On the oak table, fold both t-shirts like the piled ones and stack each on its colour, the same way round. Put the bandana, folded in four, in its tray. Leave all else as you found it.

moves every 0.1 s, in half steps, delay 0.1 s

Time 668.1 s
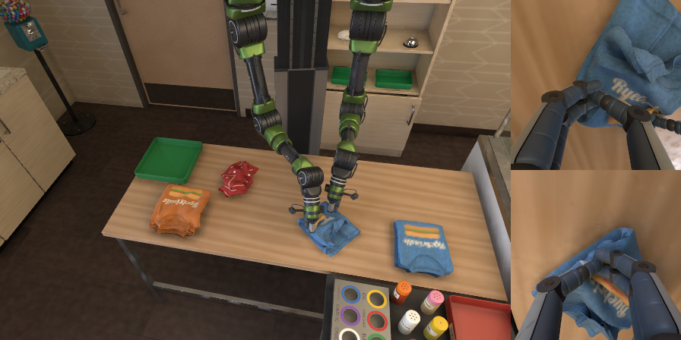C547 R536791439500600500495500600000t500499639i512507645m488506644e499730535 L561786457500600500453500412000t500499641i512499644m488501644e593736556

R500504502500494500500 L500524502
R500504502 L500522502
R498506502 L498518502
R498508502 L498516502
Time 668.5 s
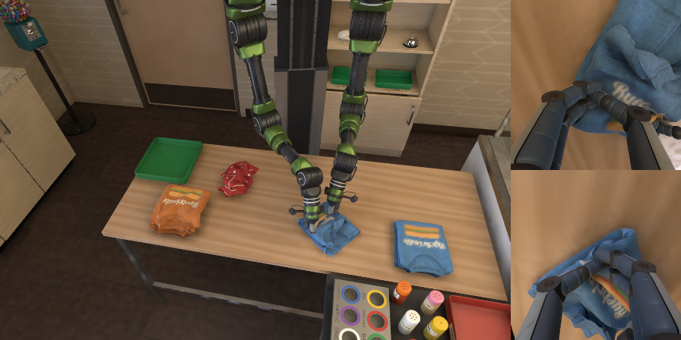C547 R536791439500600500492500600000t500499639i512507645m488506644e498730535 L561790457500600500453500412000t500499641i512499644m488501644e593736556

R498508502 L498512502
R500508502 L500510502
hold
hold
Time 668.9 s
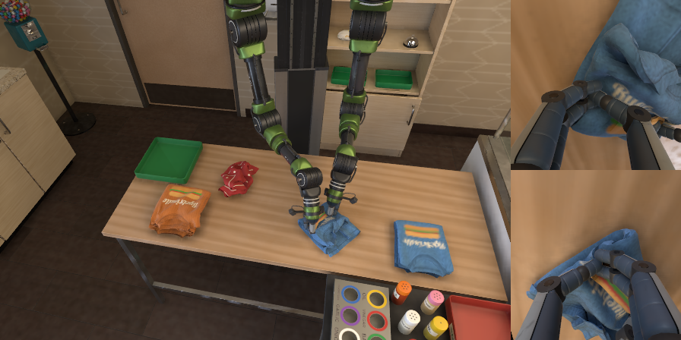C547 R536792439500600500491500600000t500499639i512507645m488506644e498730535 L561792457500600500453500412000t500499641i512500643m488501644e593736556

Lt500480486
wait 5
R497504512500502500500 L501506508500502500500
R496504522500506500500 L501504516500504500500
R495504533500508500500 L504504522500508500500
